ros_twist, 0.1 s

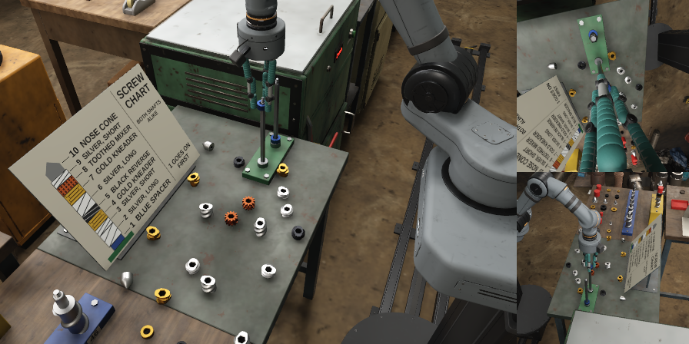R 531 -209 227, -1 0 -100, -90 -44 1, 27. Base. Camera 265 612 841, 23 -67 -70, -95 -32 -1

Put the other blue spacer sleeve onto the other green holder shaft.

twist: {linear: {x: -0.001, y: 0.001, z: -0.064}, angular: {x: 0.00, y: 0.00, z: 0.00}}
gripper: {position: 0.025}
cmd_vel: {linear: {x: 0.000, y: 0.000}, angular: {z: 0.00}}
